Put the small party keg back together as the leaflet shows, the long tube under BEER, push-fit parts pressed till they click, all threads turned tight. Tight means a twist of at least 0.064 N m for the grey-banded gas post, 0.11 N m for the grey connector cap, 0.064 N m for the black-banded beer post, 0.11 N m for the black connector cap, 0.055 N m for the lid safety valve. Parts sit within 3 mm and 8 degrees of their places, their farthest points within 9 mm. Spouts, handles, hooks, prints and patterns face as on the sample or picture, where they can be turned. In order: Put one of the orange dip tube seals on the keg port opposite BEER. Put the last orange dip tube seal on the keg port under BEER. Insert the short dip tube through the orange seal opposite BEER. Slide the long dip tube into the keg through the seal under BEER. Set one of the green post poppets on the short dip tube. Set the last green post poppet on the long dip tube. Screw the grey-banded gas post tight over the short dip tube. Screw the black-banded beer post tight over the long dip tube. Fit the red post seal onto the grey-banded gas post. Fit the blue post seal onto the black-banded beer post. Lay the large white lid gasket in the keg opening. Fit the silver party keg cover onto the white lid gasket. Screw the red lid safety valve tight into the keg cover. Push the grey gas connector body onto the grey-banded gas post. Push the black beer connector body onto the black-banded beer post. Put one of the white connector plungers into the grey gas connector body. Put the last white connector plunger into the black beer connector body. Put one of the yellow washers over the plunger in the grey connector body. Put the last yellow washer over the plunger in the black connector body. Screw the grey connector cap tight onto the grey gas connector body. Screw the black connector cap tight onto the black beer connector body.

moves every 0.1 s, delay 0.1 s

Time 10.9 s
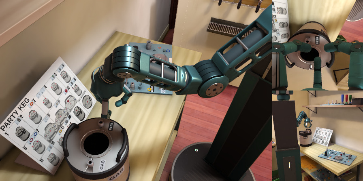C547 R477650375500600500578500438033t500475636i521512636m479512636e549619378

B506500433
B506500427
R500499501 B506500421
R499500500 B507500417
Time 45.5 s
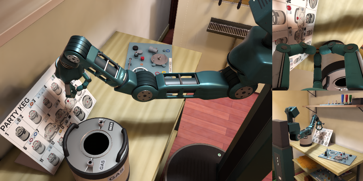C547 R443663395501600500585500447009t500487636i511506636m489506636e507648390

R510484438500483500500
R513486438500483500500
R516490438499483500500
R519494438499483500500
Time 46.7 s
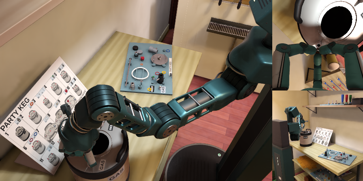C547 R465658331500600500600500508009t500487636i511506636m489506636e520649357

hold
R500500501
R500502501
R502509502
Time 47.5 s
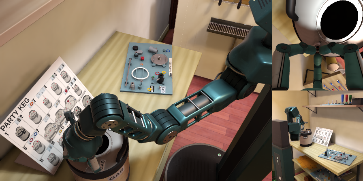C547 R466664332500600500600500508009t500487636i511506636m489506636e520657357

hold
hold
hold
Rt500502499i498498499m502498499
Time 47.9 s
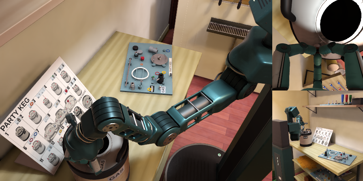C547 R466666332500600500600500508009t500487636i511506636m489506636e520658357

Rt500501500i499499500m501499500
Rt500499500i501500500m499500500
Rt500498500i501501500m499501500
Rt500497500i502501500m498501500
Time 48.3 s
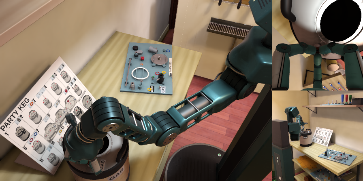C547 R466666332500600500600500508010t500486636i511507636m488507636e520658357

Rt500494500i506503500m494503500
Rt500489501i510506500m490506500
Rt500486501i513507500m487507500
hold
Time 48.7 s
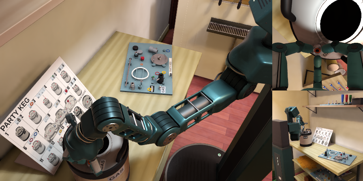C547 R466666332500600500600500508032t500475637i521512636m479512636e520658357

hold
Rt500499499
hold
R499499501
R497490506499502500500
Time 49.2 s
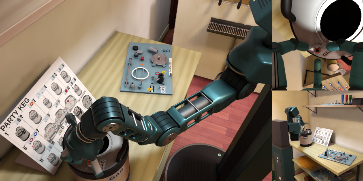C547 R466665332500600500600500508044t500470636i526515636m474515636e520657357

R494481514499504500500
R488478528500509500500
R483481541500513500500
R480487553500516500500
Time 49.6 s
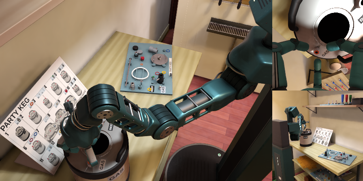C547 R462658342500600500600500497044t500470636i526515636m474515636e516651362

R480492559500518500500
R482497562500519500500
R485499562500519500500
R489504562501519500500
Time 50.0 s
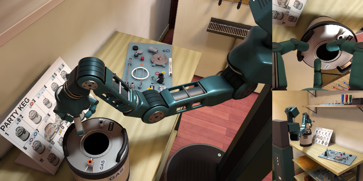C547 R454656366500600499596500471044t500470636i526515636m474515636e511649376

R491509562501519500500
R494515561501519500500
R496519561500518500500
R500521560500518500500
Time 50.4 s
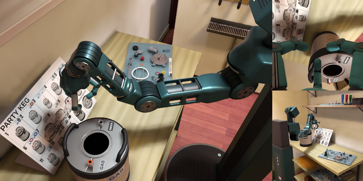C547 R451661391500600499585500447044t500470636i526515636m474515636e507654389

R502521560500518500500
R505521560501518499500
R507522559501518499500
R510522559501519500500
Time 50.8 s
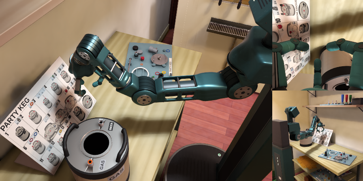C547 R452670416501600499568499427044t500470636i526515636m474515636e507662403

R513521559500519500500
R516521558500519500500
R518521557500518500500
R520521557501518500500
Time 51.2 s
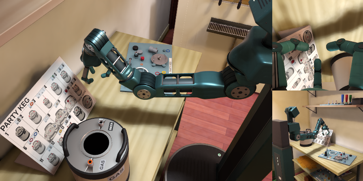C547 R458679440500600499546499411044t500470636i526515636m474515636e509670418

R522521556501518499500
R525521554501519499500
R528521553500519500500
R530521552500519500500
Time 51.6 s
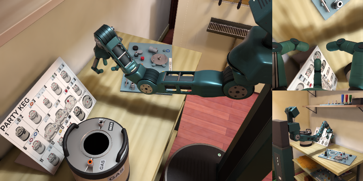C547 R467688463500600499521499402044t500470636i526515636m474515636e515677431

R532521551500518500500
R535521549501518500500
R537521547501519499500
R539521545500519499500
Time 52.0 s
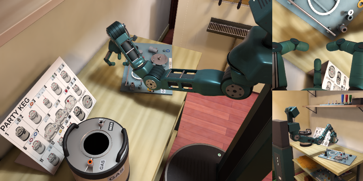C547 R481696483500600499495499400044t500470636i526515636m474515636e522683442

R541521544500519500500
R543521542501519500500
R544521540501519500500
R542521535500517499500
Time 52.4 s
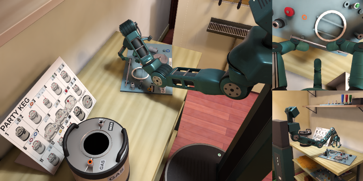C547 R498705501500600500468500405044t500470636i526515636m474515636e532689452

R538522529500515499500
R525524519501510500500
R512525509501505500500
R503516502
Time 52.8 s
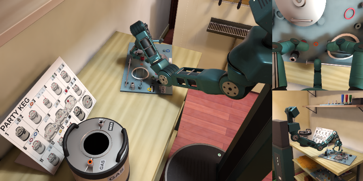C547 R509715510500600500454500411044t500470636i526515636m474515636e540694456

hold
hold
hold
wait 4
R500509499
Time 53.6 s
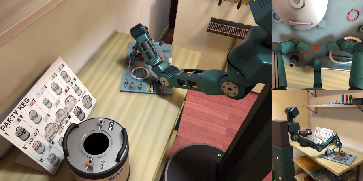C547 R509716510500600500454500411044t500470636i526515636m474515636e540695455

R499518499
R499521499499500500500
R500516500
R501509500
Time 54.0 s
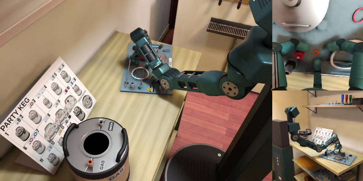C547 R509723510500600499454499411044t500470636i526515636m474515636e541698454

hold
hold
Rt500504500i498499500m502499500
Rt500506500i496498500m504498500
Ri496498500
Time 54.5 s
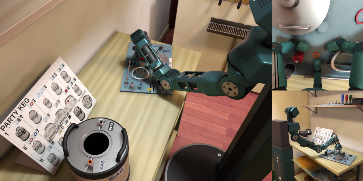C547 R509724510500600499454499411041t500472636i525514636m475515636e542699454

Rt500503500i496498500m504498500
Rt500502500i496498500m504498500
Rt500502500i496498500m504498500
Rt500503500i496498500m504498500
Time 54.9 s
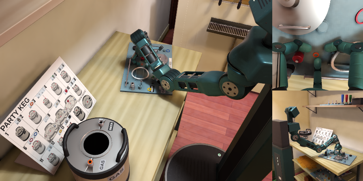C547 R509724510500600499454499411030t500477636i520512636m479512636e542699454

Rt500503500i496498500m504498500
Rt500503500i496498500m504498500
Rt500503500i496497500m504498500
Rt500504500i496497500m504498500
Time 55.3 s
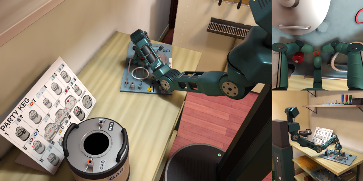C547 R509724510500600499454499411021t500480636i516509637m484509636e542699454

Rt500504500i496497500m504498500
Rt500504500i496497500m504498500
Rt500504500i496497500m504498500
Rt500504500i495497500m504498500
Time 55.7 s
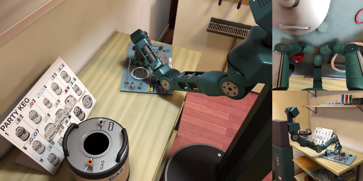C547 R509724510500600499454499411010t500485636i511506637m488507636e542699454

Rt500502500i498499500m502499500
Rt500501498i497498497m503498497
Rt500503497i495497495m505497496
hold
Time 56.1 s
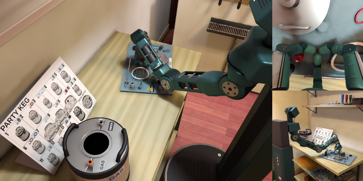C547 R509724510500600499454499411009t500486637i510506637m489506637e542699454

hold
hold
R500498500
R500494500e500494500
R500489500e500489500
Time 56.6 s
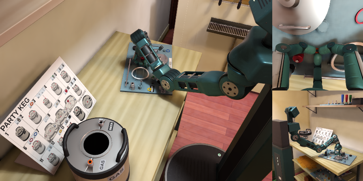C547 R509723510500600499454499411009t500486636i510506637m489506637e541698454

R500484500e500484499
R500481500e500481499
R500477500e500478500
R500473500e499476501
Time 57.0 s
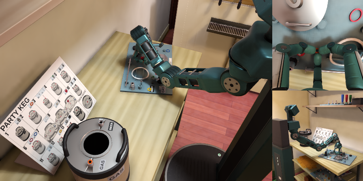C547 R509716510500600499454499411009t500486636i510506637m489506637e541690454

R500474500e499477501
R500477500e500478500
R500480499e500479499
R500479500e500479499
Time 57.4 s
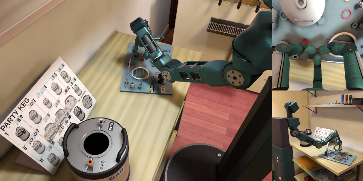C547 R509706510500600499454499411009t500486636i510506637m489506637e541681454

R500480500e500480500
R500480500e500480500
R500479500e500479500
R500479500e500479500
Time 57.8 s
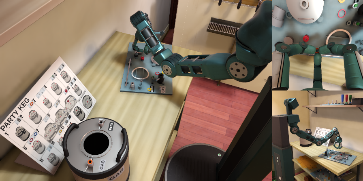C547 R509698510500600499454499411009t500486636i510506637m489506637e541672454

R500479500e500480500
R500480500e500481500
R500481500e500481499
R500480500e500480499
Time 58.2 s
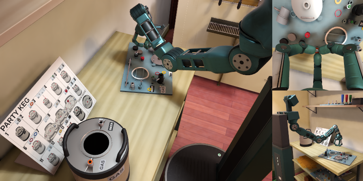C547 R509689510500600499454499411009t500486636i510506637m489506637e541664454

R500479500e500480499
R500481500e500481499
R500482500e501481499
R500480499e501480499
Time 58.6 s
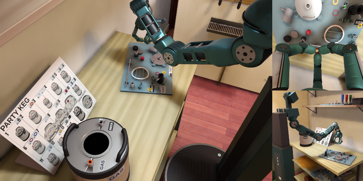C547 R509681510500600499454499411009t500486636i510506637m489506637e541656454

R500477500e500478500
R500478500e500479500
R500479500e500480500
R500481500e501481499
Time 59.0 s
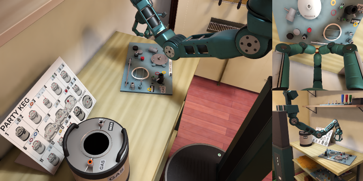C547 R509673510500600499454499411009t500486636i510506637m489506637e541647454

R500480500e500480499
R500480500e501480499
R500479500e500479500
R500479500e500479500
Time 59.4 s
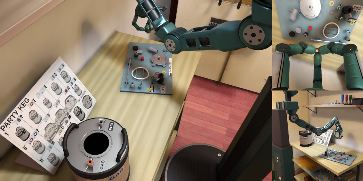C547 R509664510500600499454499411009t500486636i510506637m489506637e541639454

R500479500e500480500
R500480500e500481499
R500483500e501482499
R500487500e502484498
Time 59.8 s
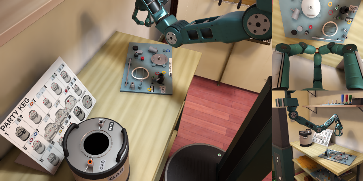C547 R509656510500600499454499411009t500486636i510506637m489506637e541631454

R500492499e502489498
hold
hold
hold
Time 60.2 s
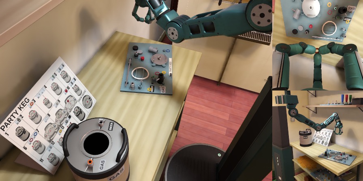C547 R509653509500600499454499411009t500486636i510506637m489506637e542628454

R490499492500496500500
R479499482500490500500
R468500469501485500500
R462500461501482500500
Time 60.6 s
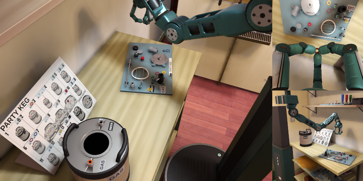C547 R504653505500600499462499407009t500486636i510506637m489506637e539629449

R459501454500480500500
R459501451499478500500
R461500448500477500500
R463500446500477500500t500502498m505497495
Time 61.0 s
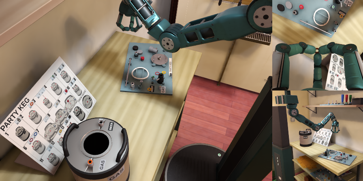C547 R488654486501600500490500400009t500486636i510506637m489506637e533632438

R466501444500477500500
R469501442499477501500
R472501441499477501500
R475501440500478500500
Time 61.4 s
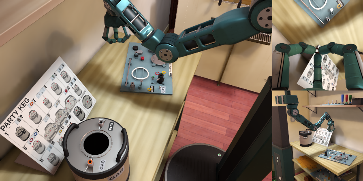C547 R474654462500600500523500403009t500486636i510506637m489506636e529634425

R478501439500478500500
R481500437500477500500
R485501436499477500500
R488501435499477500500
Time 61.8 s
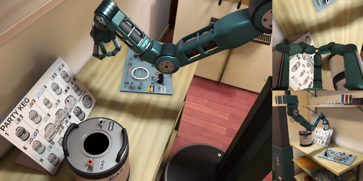C547 R466654437501600501553501415009t500486636i510506637m489506636e528636412

R491501435499477500500
R494500435500477501500
R498501435500477501500
R502501435499477500500
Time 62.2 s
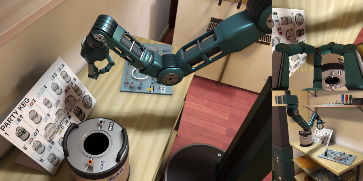C547 R463655410500600501577501437009t500486636i510506637m489506636e529638399

R506501435499477500500
R508501436499477500500
R511501440500478500500
R512502446500480500500
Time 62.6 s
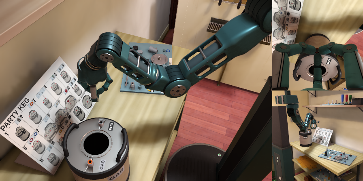C547 R466655384500600501594500465009t500486636i510506637m489506636e533640388

R510505459499484500500
R507509474499490500500
R504507488499495500500
hold
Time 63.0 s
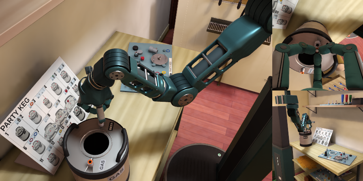C547 R470658368499600501599501484009t500486636i510506637m489506636e536642383

hold
hold
hold
R500509500500500499500
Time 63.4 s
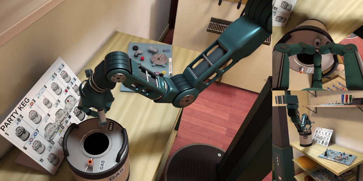C547 R470658368499600500599501485009t500486636i510506637m489506636e536642383

R500518500
R501520500
R500514500
R500508500t500502499m505497497
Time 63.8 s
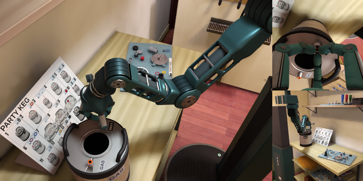C547 R470665368500600500599500485009t500486636i510506637m489506636e539644384

hold
hold
hold
Rt500501500i497498498m502499499
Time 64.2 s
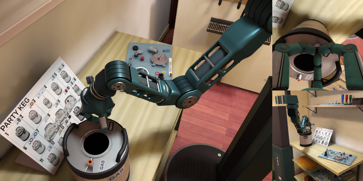C547 R470666368500600500599500485009t500486636i510506637m489506636e539644384

Rt500500499i499500500m500500499
Rt500499500i501501500m499501500
Rt500498500i502501500m498501500
Rt500497500i504502500m497502500
